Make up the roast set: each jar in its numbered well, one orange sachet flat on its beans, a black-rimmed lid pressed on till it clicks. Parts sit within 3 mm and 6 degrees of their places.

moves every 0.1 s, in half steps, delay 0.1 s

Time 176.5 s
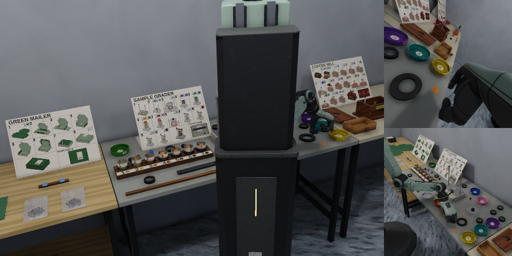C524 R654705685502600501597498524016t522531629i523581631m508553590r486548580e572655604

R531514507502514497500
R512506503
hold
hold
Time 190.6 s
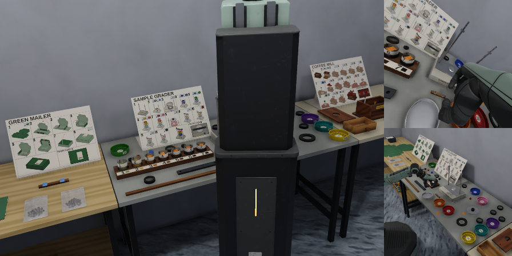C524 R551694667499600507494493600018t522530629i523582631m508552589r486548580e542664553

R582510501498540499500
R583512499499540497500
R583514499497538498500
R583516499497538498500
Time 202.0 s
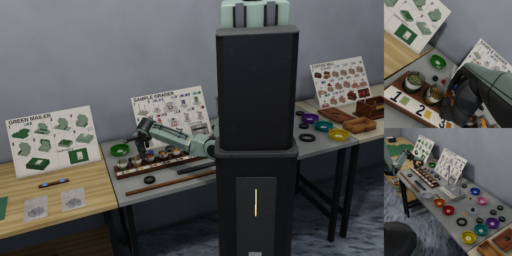C524 R419704655496599514466486593011t522534628i524576630m508552587r486549577e514659583

R472508497501488503500
R488504500
hold
hold
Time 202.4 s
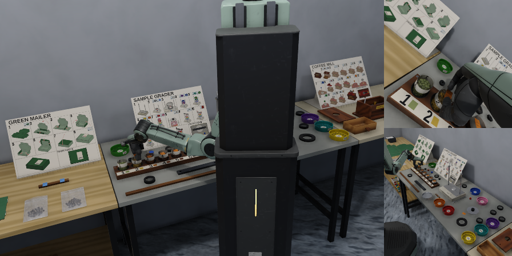C524 R414706655494599514460485590011t522534628i524576630m508552587r486549577e511658584

hold
R497500501
R495500504
hold
hold
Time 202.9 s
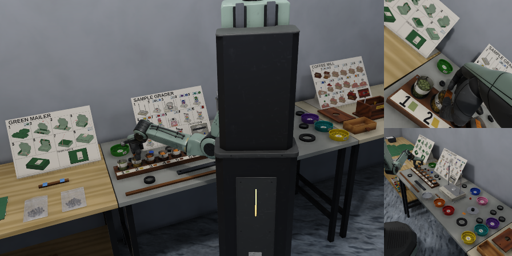C524 R413706655494599514460485590011t522534628i524576630m508552587r486549577e510658584

hold
Rt500499500i500500501r500500501
Rt500497500i499504500m500500501
Rt500495501i499507500m499500502r500500502
Ri499507500m499500503r500500502
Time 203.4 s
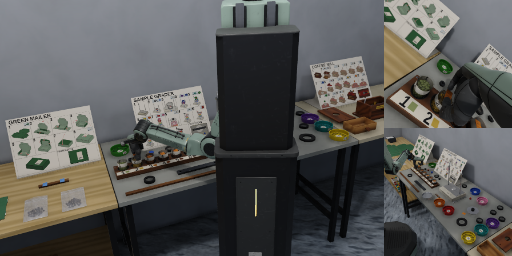C524 R413706655494599514460485590012t522533628i523577630m508552587r486549578e510658584

Rt500497500m500500502
hold
Ri500501500
hold
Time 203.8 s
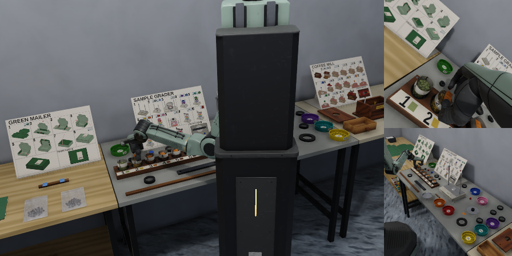C524 R413706655494599514460485590020t522528629i523583630m508552590r486549580e510658584

hold
R500494500t500498500i500501500
R502486501
R506476509
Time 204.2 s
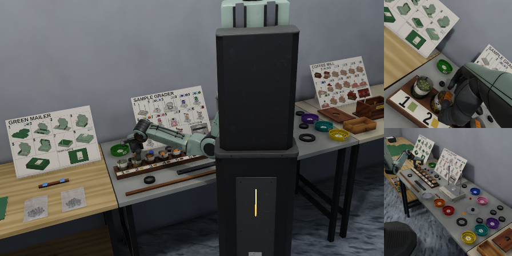C524 R413705655494599514460485590023t522527629i523585630m508552590r486549580e510658585

R515472518
R520476524
R520482521t501501500
R510490513
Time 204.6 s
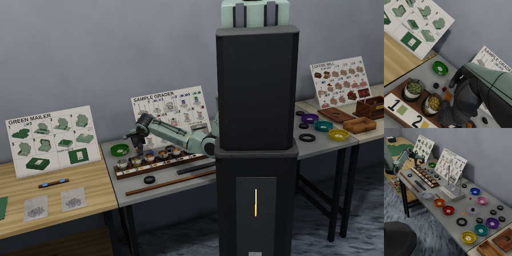C524 R416700659494599514460485590023t522526629i523585630m508552590r486549580e511658585

R504498505t500501500
hold
hold
hold
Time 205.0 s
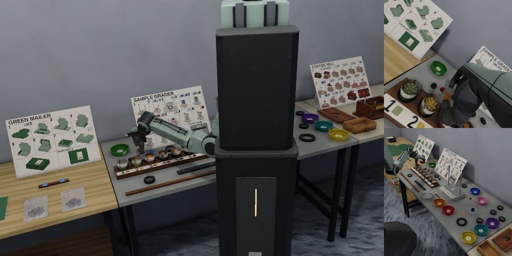C524 R417699660494599514460485590022t522527629i523585630m508552590r486549580e512658586

hold
hold
Ri500501500
Rt516509503i500509503m499500507r500499502
Rt544530500i500537510m498513537r500500522
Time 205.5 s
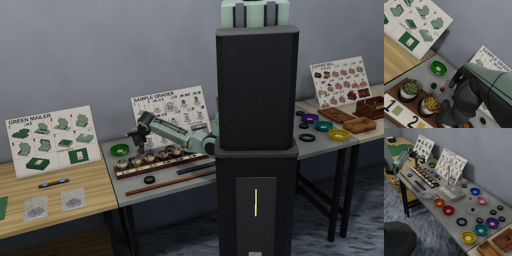C524 R417699660494599514460485590022t523528629i523586631m508552590r486549580e512658586

Rt556553486i505566499m497564559r497528555
Rt541567469i509565486m498616531r492589554
Rt505567460i510544477m500613490r492619512
Rt491544470i507516488r495590480
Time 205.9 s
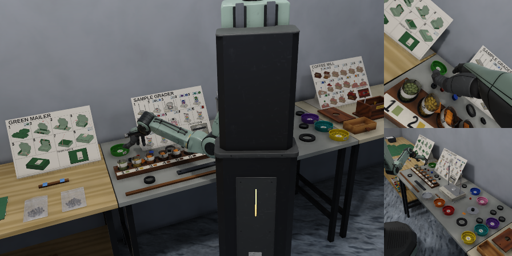C524 R417699660494599514460485590042t587590610i529658628m505644648r481608645e512658586

Rt489521483i504506494m501513490r500528485
Rt492503500i498494507m500494505r500502498
Rt493484513i490460528m499445524r501475514
Rt486466518i488421534m500394502r504418512
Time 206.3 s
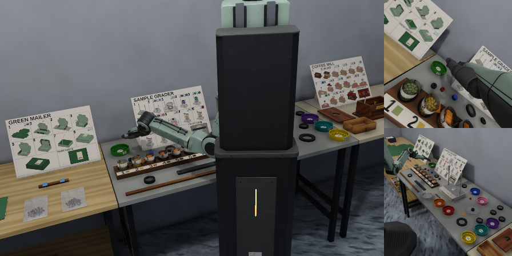C524 R417699660494599514460485590028t572621590i532664624m506673633r478663626e512658586

Rt474452510i495403518m502391457r508391471
Rt462448495i499436503m503437446r507419442
Ri501473497r504470452
Rt485484494m501497491
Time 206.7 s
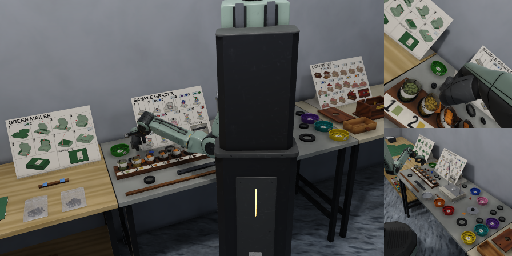C524 R417699660494599514460485590000t540564602i522565651m507554599r486549593e512658586

Rt493497497i501492498m500499493r500499493
R500498500500498500500t497498498m500500494r500500494
R502494501502492501500
R503490499502484501500
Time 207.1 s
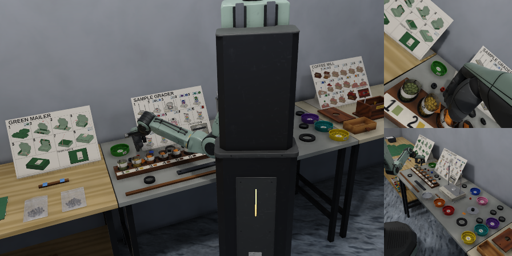C524 R417699660494599514458485590000t528554597i523559649m508553590r486548581e512658586

R506488499502474501500
R508490498502468501500
R515498498501470503500
R523506498501474503500
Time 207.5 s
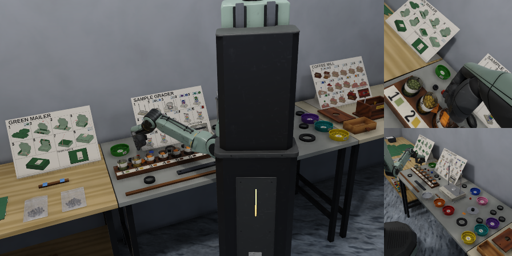C524 R418697660490599514441483579000t527553596i523558649m508553590r486548580e516660586

R524512499502480501500
R521512501502486501500
R512506500
hold
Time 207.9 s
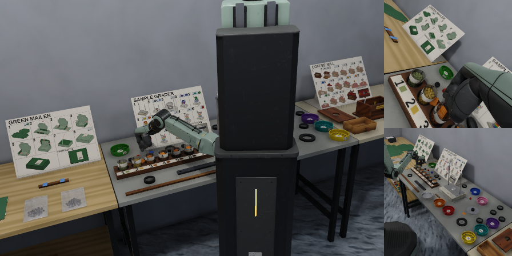C524 R423699660488598513431482570000t527553596i523558649m508553590r486548580e522662584

R500500500
hold
R499500502497498501500
R494502506494488501500
R488502509492480505500
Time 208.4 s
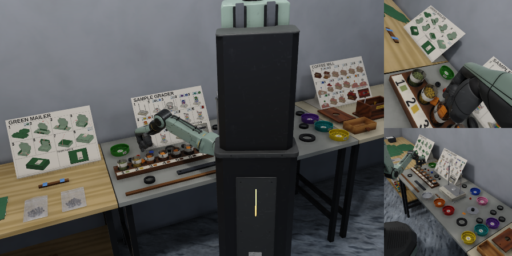C524 R423699660487598512430483569000t527553596i523558649m508553590r486548580e523662584

R487504510491476506500
R488506512490476505500
R492512509490476505500
R498522503491478506500
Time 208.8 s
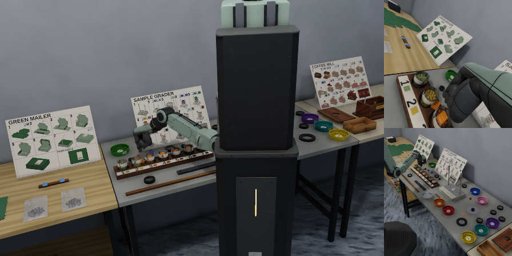C524 R420700662482598502419484557000t527553596i523558649m508553590r486548580e521660589

R502532501494486506500
R502540501
R500540500
R500534500
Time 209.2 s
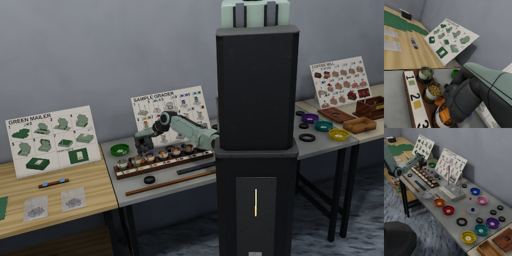C524 R420708662479598497415484550000t527553596i523558649m508553590r486548580e520659592

R500526500
R501518498
R501508498
hold
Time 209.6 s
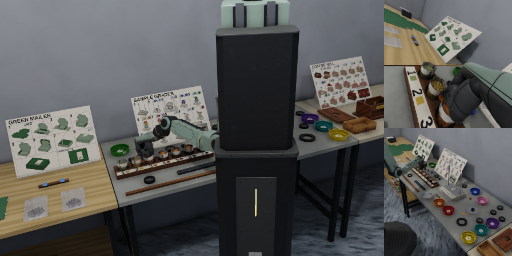C524 R419713662479598497415484550000t527553596i523558649m508553590r486548580e520660592

hold
Rt501499500
R499502502
R499502506
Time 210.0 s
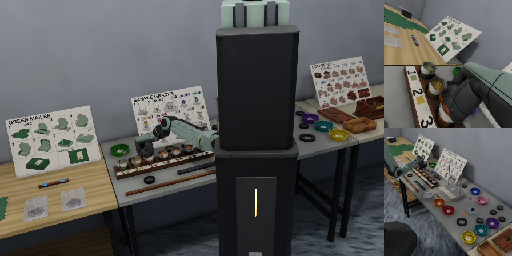C524 R420713662479598497415484550000t527553596i523558649m508553590r486548580e521660592

R499502509
R498502511
R497502512
R497502512t500501500
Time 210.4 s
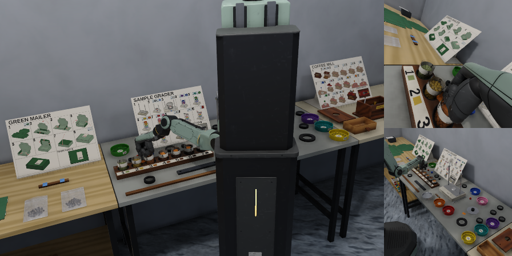C524 R419713664480598497415484550000t528552597i523558649m508553590r486548580e520659593

R496502510t499501500
R499502506
hold
R499498502t500501500
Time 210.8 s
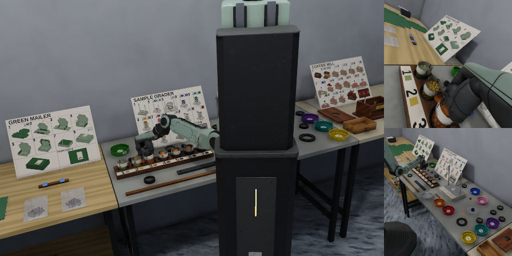C524 R419713665480598497415484550000t527552597i523558649m508553590r486548580e519658595

R499488502
R499470502
R500454500
R500450500
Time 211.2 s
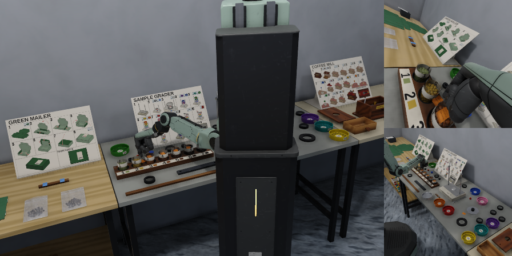C524 R419708665479598497415484550000t527553597i523558649m508553590r486548580e519658595

R503456502
R516470508
R529484511
R522494506
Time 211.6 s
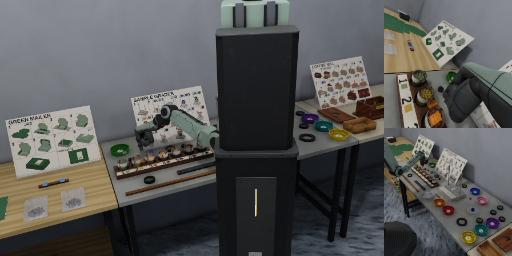C524 R421700666479598497415484550000t527553597i523558649m508553590r486548580e519659595

hold
hold
hold
R500490500
